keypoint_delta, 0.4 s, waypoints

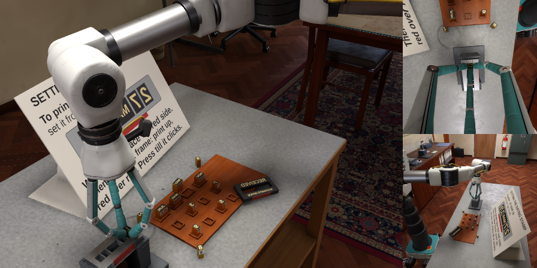R -132 544 529, 6 100 3, 34 1 -94, 7, tips 0 -12 199, 12 7 199, -3 2 198. Base. Camera 650, 0 55 84, 100 0 0

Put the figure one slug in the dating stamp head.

R499500500499500506503500495t500496500i503502500m497502500
